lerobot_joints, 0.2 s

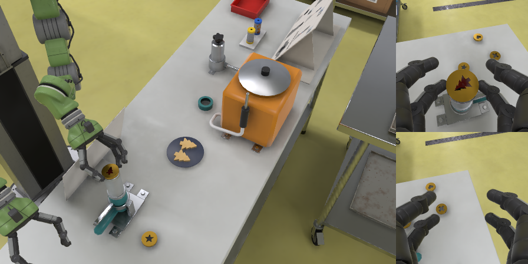R joints 14 -14 76 61 35 -86 105, 667 -307 275, 79 -4 -61, -5 -100 0, 66, tips 18 -41 147, 18 41 147, -18 41 147, -18 -41 146. L joints -36 7 24 103 124 103 -101, 591 -49 245, 80 -8 -60, -11 -99 -1, 61, tips 18 39 147, 18 -39 147, -18 -28 150, -18 30 151. Torso joints 766. Base. Camera 1144 -365 1187, -38 48 -80, 78 62 0
{"right_j1.pos": 14.5, "right_j2.pos": -13.6, "right_j3.pos": 75.8, "right_j4.pos": 61.4, "right_j5.pos": 34.8, "right_j6.pos": -85.8, "right_j7.pos": 104.8, "right_grip.pos": 52, "right_thumb_x.pos": 18.0, "right_thumb_y.pos": -41.2, "right_thumb_z.pos": 146.7, "right_index_x.pos": 18.4, "right_index_y.pos": 40.8, "right_index_z.pos": 146.6, "right_middle_x.pos": -18.4, "right_middle_y.pos": 41.0, "right_middle_z.pos": 146.9, "right_ring_x.pos": -18.4, "right_ring_y.pos": -41.0, "right_ring_z.pos": 146.3, "left_j1.pos": -36.1, "left_j2.pos": 6.7, "left_j3.pos": 24.4, "left_j4.pos": 102.9, "left_j5.pos": 123.9, "left_j6.pos": 102.7, "left_j7.pos": -101.1, "left_grip.pos": 49, "left_thumb_x.pos": 18.4, "left_thumb_y.pos": 38.7, "left_thumb_z.pos": 146.5, "left_index_x.pos": 18.4, "left_index_y.pos": -38.6, "left_index_z.pos": 146.6, "left_middle_x.pos": -18.4, "left_middle_y.pos": -28.0, "left_middle_z.pos": 150.2, "left_ring_x.pos": -18.4, "left_ring_y.pos": 30.1, "left_ring_z.pos": 151.2, "t1.pos": 765.6, "forward.pos": 0.0, "left.pos": 0.0, "turn_left.pos": 0.0}

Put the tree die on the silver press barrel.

{"right_j1.pos": 14.5, "right_j2.pos": -13.6, "right_j3.pos": 75.8, "right_j4.pos": 61.4, "right_j5.pos": 34.7, "right_j6.pos": -85.8, "right_j7.pos": 104.8, "right_grip.pos": 53, "right_thumb_x.pos": 18.1, "right_thumb_y.pos": -41.5, "right_thumb_z.pos": 146.7, "right_index_x.pos": 18.4, "right_index_y.pos": 40.7, "right_index_z.pos": 146.6, "right_middle_x.pos": -18.4, "right_middle_y.pos": 41.4, "right_middle_z.pos": 146.9, "right_ring_x.pos": -18.4, "right_ring_y.pos": -41.3, "right_ring_z.pos": 146.3, "left_j1.pos": -36.4, "left_j2.pos": 6.4, "left_j3.pos": 24.4, "left_j4.pos": 103.1, "left_j5.pos": 123.7, "left_j6.pos": 102.9, "left_j7.pos": -100.9, "left_grip.pos": 49, "left_thumb_x.pos": 18.4, "left_thumb_y.pos": 38.0, "left_thumb_z.pos": 146.8, "left_index_x.pos": 18.4, "left_index_y.pos": -38.9, "left_index_z.pos": 146.6, "left_middle_x.pos": -18.4, "left_middle_y.pos": -18.2, "left_middle_z.pos": 148.5, "left_ring_x.pos": -18.4, "left_ring_y.pos": 19.4, "left_ring_z.pos": 149.4, "t1.pos": 765.5, "forward.pos": 0.0, "left.pos": 0.0, "turn_left.pos": 0.0}
